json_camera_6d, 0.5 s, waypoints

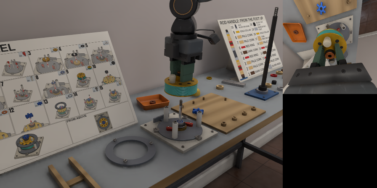R 112 -53 711, 1 93 37, 55 30 -78, 29. Base. Camera 1119, -1 -93 -36
{"arm": {"position": [0.112, -0.053, 0.711], "rotation": [0.833, -0.208, 0.513, 0.553, 0.301, -0.777], "gripper": 0.029}, "base": [0.000, 0.000, 0.000]}

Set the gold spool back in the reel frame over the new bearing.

{"arm": {"position": [0.107, -0.034, 0.673], "rotation": [0.785, -0.232, 0.575, 0.620, 0.279, -0.733], "gripper": 0.001}, "base": [0.000, 0.000, 0.000]}
